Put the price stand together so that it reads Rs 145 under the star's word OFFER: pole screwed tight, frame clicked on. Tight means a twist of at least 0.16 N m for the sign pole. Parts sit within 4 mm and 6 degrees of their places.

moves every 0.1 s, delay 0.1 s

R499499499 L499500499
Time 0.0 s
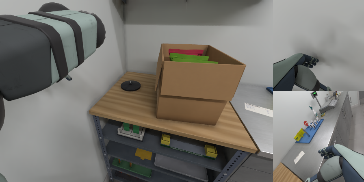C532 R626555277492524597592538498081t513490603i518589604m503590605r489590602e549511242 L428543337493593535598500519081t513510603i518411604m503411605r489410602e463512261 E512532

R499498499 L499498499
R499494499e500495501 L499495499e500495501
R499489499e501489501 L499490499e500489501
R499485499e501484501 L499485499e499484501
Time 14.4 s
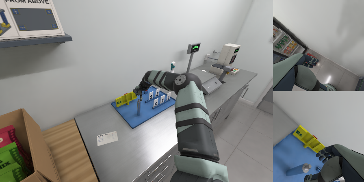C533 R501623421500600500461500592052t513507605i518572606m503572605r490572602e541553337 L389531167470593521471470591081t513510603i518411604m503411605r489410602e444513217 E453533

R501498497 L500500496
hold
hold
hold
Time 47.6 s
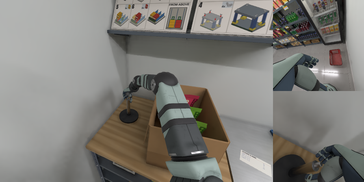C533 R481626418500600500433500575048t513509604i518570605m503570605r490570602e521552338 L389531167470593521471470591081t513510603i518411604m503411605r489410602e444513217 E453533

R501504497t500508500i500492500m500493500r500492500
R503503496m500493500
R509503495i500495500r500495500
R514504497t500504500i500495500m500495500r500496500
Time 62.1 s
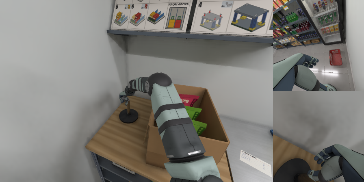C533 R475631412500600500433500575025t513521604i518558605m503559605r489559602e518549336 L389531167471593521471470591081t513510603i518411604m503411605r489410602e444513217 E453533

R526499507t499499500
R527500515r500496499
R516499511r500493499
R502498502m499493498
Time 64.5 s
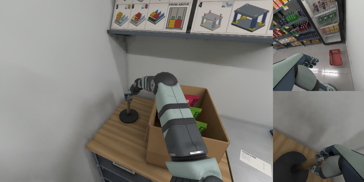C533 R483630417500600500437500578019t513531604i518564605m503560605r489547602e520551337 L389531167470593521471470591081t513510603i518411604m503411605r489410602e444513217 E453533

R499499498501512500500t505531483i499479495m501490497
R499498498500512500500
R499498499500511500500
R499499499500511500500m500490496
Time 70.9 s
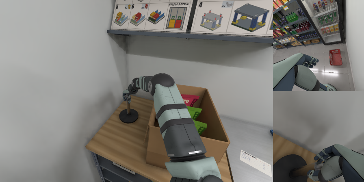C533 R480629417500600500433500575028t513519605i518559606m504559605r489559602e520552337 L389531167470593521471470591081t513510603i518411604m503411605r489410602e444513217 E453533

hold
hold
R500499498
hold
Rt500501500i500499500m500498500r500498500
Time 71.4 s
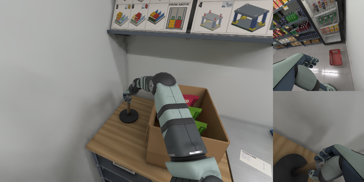C533 R480629416500600500434500575026t513520604i518558605m503559605r489559602e520552337 L389531167470593521471470591081t513510603i518411604m503411605r489410602e444513217 E453533

Rt500504500i500496500m500495500r500494500
Rm500495500
Rt500504500i500496500m500500499r500494500
Rt500504500i500496500m500501499r500494500
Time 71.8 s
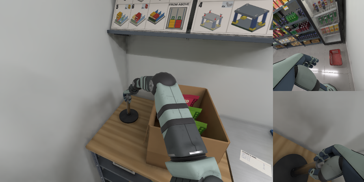C533 R480629417500600500434499575021t513523604i518555605m503557606r489553602e520552337 L389531167470593521471470591081t513510603i518411604m503411605r489410602e444513217 E453533

R501499498t500499500i500496500r500494500
Rt500506498i500497499m500496499r500499500
Rt502519493i499490496m500492498
Rt503525491i499487495m500491498
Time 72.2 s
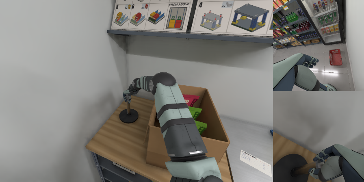C533 R480629416500600500434500575017t513525604i518553605m503557605r489549603e520552337 L389531167470593521471470591081t513510603i518411604m503411605r489410602e444513217 E453533

Rt502523491
Rt502523491i499487495m501491497
Rt502524490i499485495m501489496r500499500
hold
Rt502525489i499485494
Rt502526489i499485494
Rt503527488i499484494
Rt503530486i499483493m501488496
Rt504531484i499482492m501487495
hold
Rt503531484
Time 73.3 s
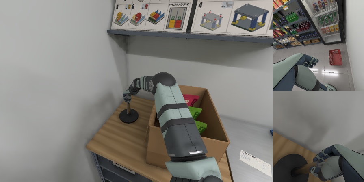C533 R481629417500600500434500575014t513528604i520551604m504557605r489549603e520552338 L389531167470593521471470591081t513510603i518411604m503411605r489410602e444513217 E453533

R500499499500505500500m500486495
R500499500500509500500
R500499500500511500500
R500499500501512500500
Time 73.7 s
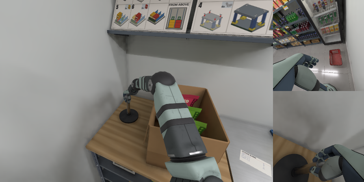C533 R480629417499600500442500581012t513528603i519548604m503557606r489549603e518551337 L389531167470593521471470591081t513510603i518411604m503411605r489410602e444513217 E453533

R501499501501513500500i497487495m501485494
R502499501500512500500
R502499501500512500500
R504500502500513499500t501527486i499487494m501482493r501491496
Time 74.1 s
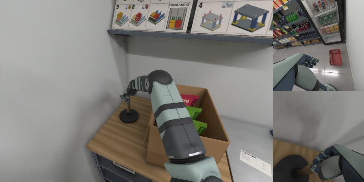C533 R479629417499600501457499590000t518540599i517546603m503555605r489550603e516549335 L389531167471593521471470591081t513510603i518411604m503411605r489410602e444513217 E453533

R505499500500513499500t499519489i500486493m501486495r501493497
R506499498500512500500i501485493
R506499497500512500500i501484493
R506499497500513500500
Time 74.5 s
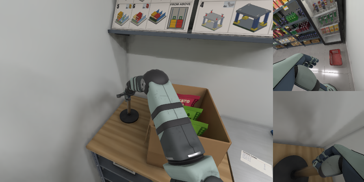C533 R480629417499600501473498596000t519542599i515547604m503552605r489547602e512548333 L389531167471593521471470591081t513510603i518411604m503411605r489410602e445513216 E453533

R506500497499513499500t499517490
R505500497499513499500t499518489i500483492m501488495
R505500497499513499500
R505500497499512500500
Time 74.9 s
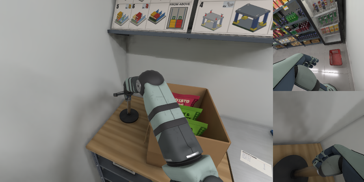C533 R480629417500600501490499600000t519543599i519547605m504550604r489547601e508548332 L389531167471593521471470591081t513510603i518411604m503411605r489410602e445513216 E453533

R504500496500508500500i498482491m500489496
hold
R504500494
Rt499518489i499481491
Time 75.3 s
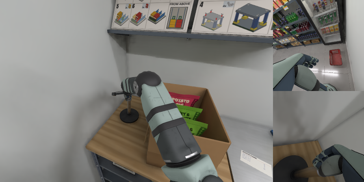C533 R480629418499600502496498600000t518544599i517548605m503550605r489547601e507549332 L389531167470593521471470591081t513510603i518411604m503411605r489410602e445513216 E453533

R501498497500500500500
Rm501489495
Ri498480491
hold
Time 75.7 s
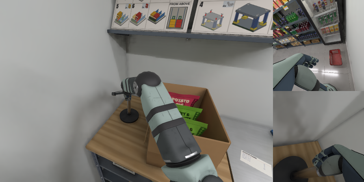C533 R479629418499600502496498600000t518544599i518548605m504549605r489547601e507549331 L389530167470593521471470591081t513510603i518411604m503411605r489410602e444513216 E453533

hold
Rm500489495
Rt499513493i499483492m500492496r500499499
Rt496494501i500497498m499502499r500507501
Rt495475505i500512501m499508500r499511501
Rt495469504i500516501m499513500r500515501
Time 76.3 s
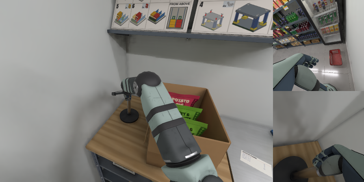C533 R479629418499600502496498600001t517539600i518551605m503554605r489553602e507549332 L389531167470593521471470591081t513510603i518411604m503411605r489410602e444513216 E453533

Rt495471503m500512499r500512500
Rt496482501i500507500m500508500
R500500500t499495500m500503500
Rt500502500
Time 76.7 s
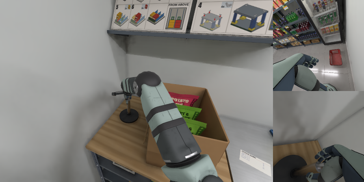C533 R479628418499600502497498600042t512511604i518565606m503565605r489564602e506549333 L389531167470593521471470591081t513510603i518411604m503411605r489410602e443513217 E453533

Rt500504500m500499500
Rt500503501i500499499
hold
hold
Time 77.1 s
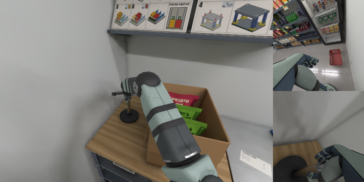C533 R479629418499600502496498600037t512515604i518564605m503564605r489564602e506549332 L389531167470593521471470591081t513510603i518411604m503411605r489410602e444513217 E453533

hold
hold
hold
hold
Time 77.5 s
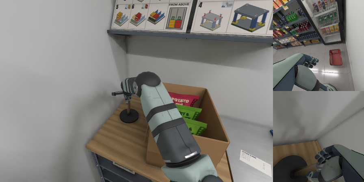C533 R479629418499600502496498600036t513515605i518564605m503564605r489564602e506549332 L389531167470593521471470591081t513510603i518411604m503411605r489410602e444513217 E453533

R501499498500499500500
R503501497499493500500t500504500i500497500m500497500r500496500
R505502496499486499500t500505500i500496500m500495500r500495500
R505501496499482500500t500502500i500498500m500498500
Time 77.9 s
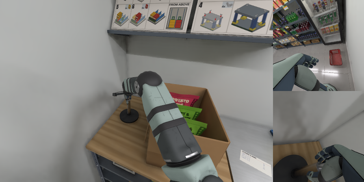C533 R480630418500600501486499599031t513518605i518561605m503561605r489561602e509549333 L389531167470593521471470591081t513510603i518411604m503411605r489410602e444513217 E453533

R502500497499481500500t501509498i500496499m500498499
R502500498499482500500t500501500i500499500m500499500
R501500499500482500500t500503499i500499500
R501500499500482500500t501510497i500494499m500496499
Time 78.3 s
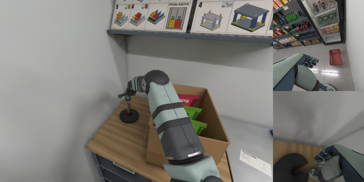C533 R481630417500600500463500593025t513522604i518559605m503560605r489560602e513549334 L389531167470593521471470591081t513510603i518411604m503411605r489410602e444513217 E453533

R502500498499482501500t502519494i499489497m500494498
R502499498499481501500t501514496i500492498m500495499r500495500
R503499498500483500500t499492502i500504501m500500501r500499500
R504499496500489500500t497490502m501501501r500501500
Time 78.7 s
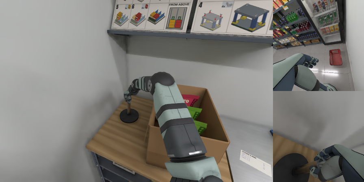C533 R481630417500600500436501577018t515526603i518556604m503558605r489557602e519552337 L389531167470593521471470591081t513510603i518411604m503411605r489410602e444513217 E453533

R505500494t496490502i500504502
R504500494t499496501i500502501
Rt500501500m500497500
Ri500498500
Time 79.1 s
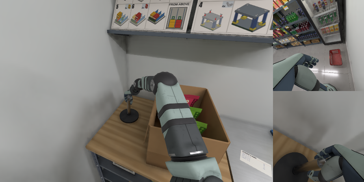C533 R483630416500600500433500575031t512519605i518562606m503563606r489559602e521551337 L389531167470593521471470591081t513510603i518411604m503411605r489410602e444513217 E453533

Rm500494499
Rt500503500i499496499m500497499r500498500
R504500499t500506500r500495500
R506500500i500497499r500495500
R505500500t500505499r500495500
Rt500505499m500498499r500495500
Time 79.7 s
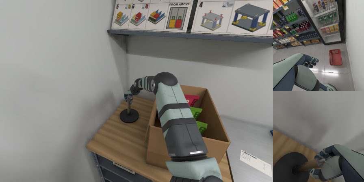C533 R483630416500600499433500574025t513525605i518562606m503563606r489555602e522552338 L389531167471593521471470591081t513510603i518411604m503411605r489410602e444513217 E453533

R504500499t500504500i499498499r500495500
Rr500495500
Rt500502501i499498500m500499500r500494500
Rt500504500i499499500r500494500
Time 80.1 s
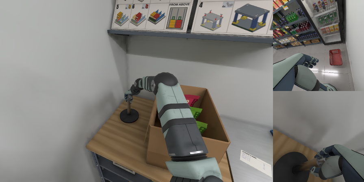C533 R484630416500600499433501574022t513529605i518563605m503562605r489549602e522552338 L389531167470593521471470591081t513510603i518411604m503411605r489410602e444513217 E453533

Rt500505500i499499500r500494500
Rt500505500
R502500498500502500500t501508497i499492499m501496499r500512500
R501500499500506500500t502520490i499484496m501492497
